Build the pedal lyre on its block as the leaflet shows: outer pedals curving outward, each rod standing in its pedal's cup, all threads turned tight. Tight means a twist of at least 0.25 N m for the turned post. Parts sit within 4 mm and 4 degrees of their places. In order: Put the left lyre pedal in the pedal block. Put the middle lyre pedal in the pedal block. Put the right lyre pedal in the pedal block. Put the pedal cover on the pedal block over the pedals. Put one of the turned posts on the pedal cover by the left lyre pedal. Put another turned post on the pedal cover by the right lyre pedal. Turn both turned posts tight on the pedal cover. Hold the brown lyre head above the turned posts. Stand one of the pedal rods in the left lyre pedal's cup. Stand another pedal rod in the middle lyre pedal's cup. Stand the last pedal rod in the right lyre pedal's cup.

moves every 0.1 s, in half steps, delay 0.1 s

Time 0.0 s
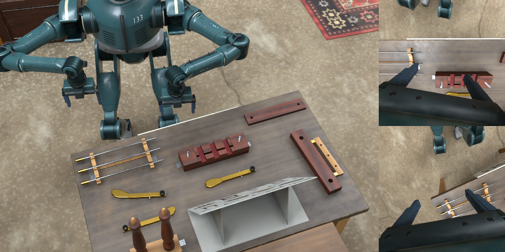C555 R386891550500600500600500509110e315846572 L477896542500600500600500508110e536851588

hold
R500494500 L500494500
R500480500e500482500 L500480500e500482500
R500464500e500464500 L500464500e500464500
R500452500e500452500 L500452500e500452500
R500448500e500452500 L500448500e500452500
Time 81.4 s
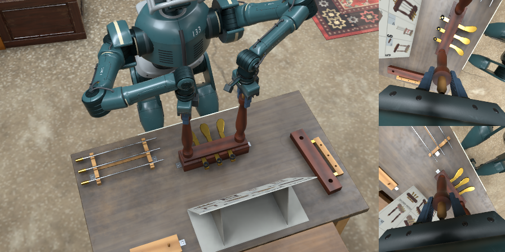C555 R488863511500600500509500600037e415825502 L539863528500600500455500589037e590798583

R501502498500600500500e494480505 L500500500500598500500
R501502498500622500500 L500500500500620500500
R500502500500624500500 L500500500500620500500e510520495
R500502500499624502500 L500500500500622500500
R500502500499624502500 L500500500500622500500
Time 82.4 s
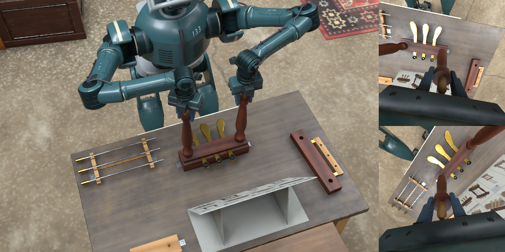C555 R487863511501600500586499449037e412816505 L539863528500600500600500503037e595810579

R500502500500622500500 L500500500500622500500
R502502501500622500500 L502500501498622499500e505516497
R502502501502622501500 L502500501498622499500
R502502501500622500500e499474510 L502500501498622499500
R503500499500622500500 L502500501498622499500
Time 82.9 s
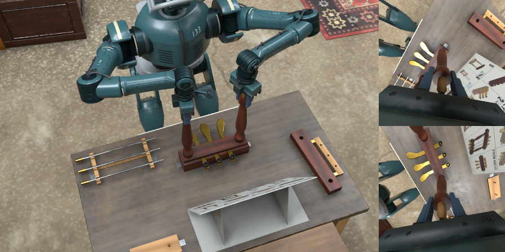C555 R487863511500600499493499400037e412810507 L539863528500600500548501412037e596815577

R503500499500620500500 L502500501498622499500e503514497
R503500499500620500500 L502500501498622499500
R503500499501622498500 L502500501500622500500
R503500499501622498500e500472515 L503500499500620500500e501514496
R503500499501622498500 L503500499500620500500
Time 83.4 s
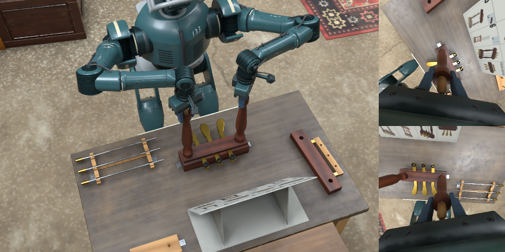C555 R487863511500600500408500461037e412803510 L539863528500600501443500418037e596819576

R503500499501622498500 L502500501500622500500
R503500499500622500500 L502500501500622500500e503514497
R503500499500622500500 L503500499500622500500
R501500498500622500500 L503500499500622500500
R501500498500614500511 L503500499500614500511e499512496
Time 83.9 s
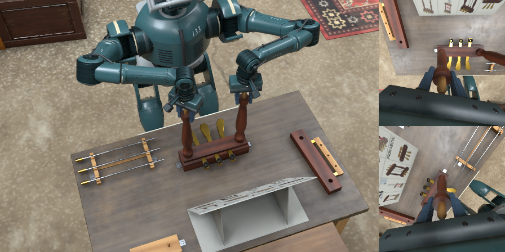C555 R487863511500600500424500565037e413795514 L539863528500600500401500515037e597823574

R501500498500572500500 L502500501500572500500
R502500501500528500500 L500500500
L498500499500504500500
R500500500
hold
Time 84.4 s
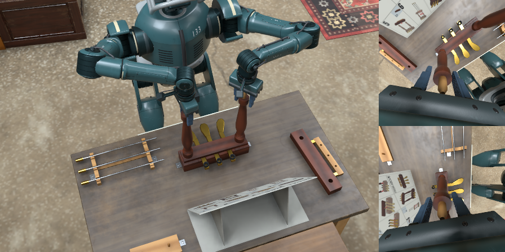C555 R488863511500600500459500591048e414793516 L539863528500600500416500555048e597824574

hold
hold
hold
R497500501
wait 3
R500500500500450500500 L500500500500452500500
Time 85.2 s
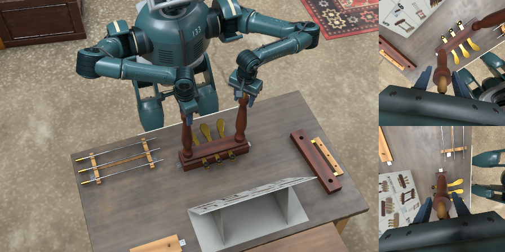C555 R487863511500600500459500591048e413793516 L539863528500600500416500555048e597824574

R500500500500402500500e494522486 L500500500500402500500
R500502500500380500500 L500500500500380500500
R500500500500378500500 L500500500499378502500e501484509
R500500500500378500500 L500500500499378502500
R501500498501378498500e496526486 L500498500500378500500e500480508
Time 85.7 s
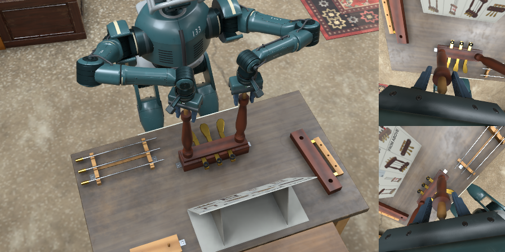C555 R487863511500600500401500514048e412801511 L539863528499600500409499458048e597821575

R500500500501378498500 L500500500500378500500
R500500500498380499500 L500500500500378500500
R500500500498380499500 L500500500500380500500e498482506
R500500500500378500500 L500500500500380500500
R498500499500378500500 L500500500500378500500
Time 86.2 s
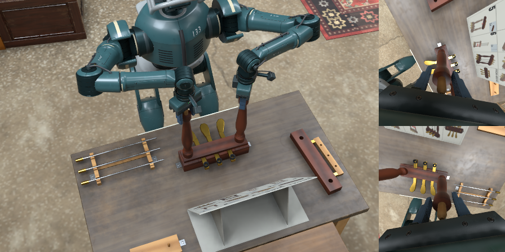C555 R487863511500600500444500417048e412808508 L539863528500600500496500400048e596816577

R500502500500378500500e500520492 L500500500500378500500e496480507
R500500500500378500500 L500500500500378500500
R500500500500378500500 L499498502499378502500
R500500500500378500500 L500500500499378502500e496480507
R500502500500378500500 L500500500502380501500
